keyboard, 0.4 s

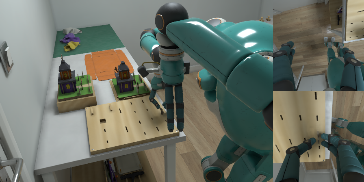R 69 582 923, 0 100 0, 97 0 23, 14, tips 0 -16 145, 12 15 147, -12 15 147. L 68 359 548, 0 100 0, 1 0 100, 126, tips 0 75 145, 12 -74 147, -12 -74 147. Base. Camera 631, -4 48 88, 100 7 0

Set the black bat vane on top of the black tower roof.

R> a1 f18
